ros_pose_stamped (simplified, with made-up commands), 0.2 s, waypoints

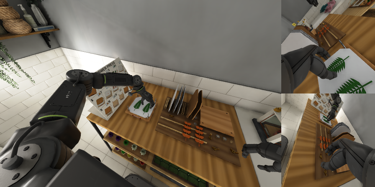R 382 -300 986, 0 0 -100, 54 84 0, 30, tips 13 18 105, 19 61 105, 5 60 106, -9 34 55, -18 33 50. L 537 185 878, 0 0 -100, -1 100 0, 50, tips 12 -8 105, 20 -71 106, 5 -70 105, -8 -34 54, -18 -33 49. Base. Head 26 43. Camera 128 36 1400, 66 32 -68, 44 -90 0
right_pose: {position: {x: 0.3823, y: -0.2999, z: 0.9856}, orientation: {x: 0.280, y: 0.960, z: 0.001, w: 0.002}}
right_gripper: {position: 0.0300}
right_thumb: {thumb_x: 0.0128, thumb_y: 0.0179, thumb_z: 0.1045}
right_index: {index_x: 0.0195, index_y: 0.0608, index_z: 0.1051}
right_middle: {middle_x: 0.0049, middle_y: 0.0603, middle_z: 0.1057}
right_ring: {ring_x: -0.0087, ring_y: 0.0339, ring_z: 0.0552}
right_little: {little_x: -0.0177, little_y: 0.0331, little_z: 0.0497}
left_pose: {position: {x: 0.5372, y: 0.1854, z: 0.8785}, orientation: {x: -0.007, y: 1.000, z: 0.002, w: 0.001}}
left_gripper: {position: 0.0501}
left_thumb: {thumb_x: 0.0124, thumb_y: -0.0079, thumb_z: 0.1047}
left_index: {index_x: 0.0199, index_y: -0.0712, index_z: 0.1056}
left_middle: {middle_x: 0.0055, middle_y: -0.0700, middle_z: 0.1055}
left_ring: {ring_x: -0.0083, ring_y: -0.0336, ring_z: 0.0544}
left_little: {little_x: -0.0176, little_y: -0.0331, little_z: 0.0490}
base: {forward: 0.0000, left: 0.0000, turn_left: 0.000}
head: {pan: 0.452, tilt: 0.750}

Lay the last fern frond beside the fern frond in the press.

right_pose: {position: {x: 0.3824, y: -0.2999, z: 0.9855}, orientation: {x: 0.280, y: 0.960, z: 0.001, w: 0.002}}
right_gripper: {position: 0.0301}
right_thumb: {thumb_x: 0.0129, thumb_y: 0.0180, thumb_z: 0.1045}
right_index: {index_x: 0.0195, index_y: 0.0613, index_z: 0.1056}
right_ring: {ring_x: -0.0088, ring_y: 0.0338, ring_z: 0.0551}
right_little: {little_x: -0.0173, little_y: 0.0331, little_z: 0.0499}
left_pose: {position: {x: 0.5373, y: 0.1849, z: 0.8858}, orientation: {x: -0.007, y: 1.000, z: 0.001, w: 0.000}}
left_gripper: {position: 0.0552}
left_thumb: {thumb_x: 0.0125, thumb_y: -0.0058, thumb_z: 0.1047}
left_index: {index_x: 0.0199, index_y: -0.0731, index_z: 0.1056}
left_middle: {middle_x: 0.0054, middle_y: -0.0727, middle_z: 0.1055}
left_ring: {ring_x: -0.0084, ring_y: -0.0337, ring_z: 0.0547}
left_little: {little_x: -0.0176, little_y: -0.0331, little_z: 0.0500}
